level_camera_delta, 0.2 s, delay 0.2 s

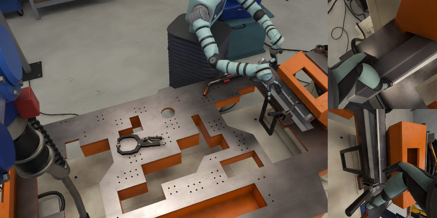R 551 1249 1177, 16 87 -47, 75 21 63, 81, tips 13 -10 103, 17 89 104, 3 89 105. L 625 1369 1542, -59 67 -45, -63 -73 -26, 43, tips 12 -17 104, 16 -73 105, 2 -73 106. Base. Camera 1435, -5 75 66, 100 6 0

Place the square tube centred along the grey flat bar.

R500499500500500500500m500501500 L501495501500500499485t505463484i501533492m501521495 B500500500
